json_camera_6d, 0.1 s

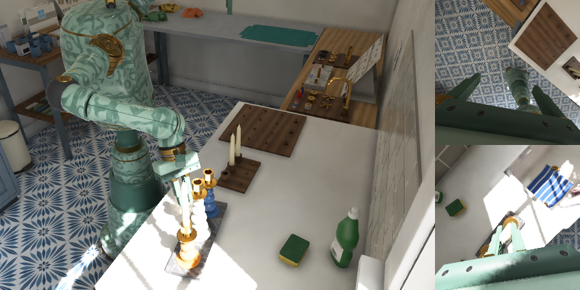R -87 143 947, 20 94 28, -83 31 -46, 16. L 53 -632 1651, 1 81 58, 2 58 -81, 110. Base. Camera 945, 1 -81 -59
{"right": {"position": [-0.087, 0.143, 0.947], "rotation": [0.518, 0.146, -0.843, -0.832, 0.314, -0.457], "gripper": 0.016}, "left": {"position": [0.053, -0.632, 1.651], "rotation": [1.000, -0.021, 0.015, 0.024, 0.582, -0.812], "gripper": 0.110}, "base": [0.000, 0.000, 0.000]}

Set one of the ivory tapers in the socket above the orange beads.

{"right": {"position": [-0.087, 0.143, 0.947], "rotation": [0.517, 0.144, -0.844, -0.832, 0.313, -0.457], "gripper": 0.012}, "left": {"position": [0.053, -0.633, 1.651], "rotation": [1.000, -0.021, 0.015, 0.024, 0.582, -0.813], "gripper": 0.110}, "base": [0.000, 0.000, 0.000]}
